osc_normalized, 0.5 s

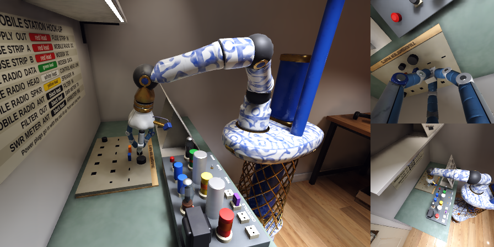R 618 -10 158, 10 -19 -98, 96 27 5, 9, tips 0 -12 146, 12 7 145, -10 7 146. Base. Camera 756 566 497, -45 -80 -40, -88 48 3

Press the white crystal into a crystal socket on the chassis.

[-0.340, 0.639, 0.209, 0.013, 0.038, 0.007, 0.89, 0.000, 0.000, 0.000, 0.000, 0.000, 0.000, -0.007, -0.005, 0.002, 0.000, 0.000, 0.000]
